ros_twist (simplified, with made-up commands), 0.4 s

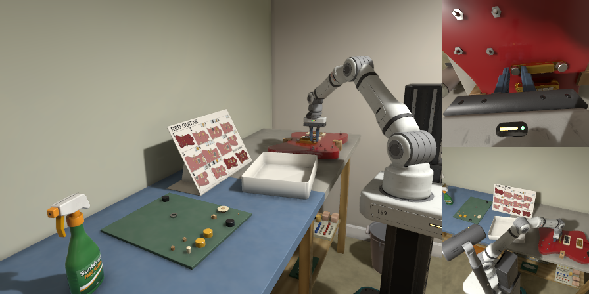R -331 -519 77, 0 0 -100, 18 -98 0, 21. Base. Camera 1204 181 501, -71 -65 -26, -66 75 -5

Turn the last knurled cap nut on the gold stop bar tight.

twist: {linear: {x: -0.001, y: 0.000, z: 0.000}, angular: {x: 0.00, y: -0.01, z: 2.12}}
gripper: {position: 0.021}
cmd_vel: {linear: {x: 0.000, y: 0.000}, angular: {z: 0.000}}
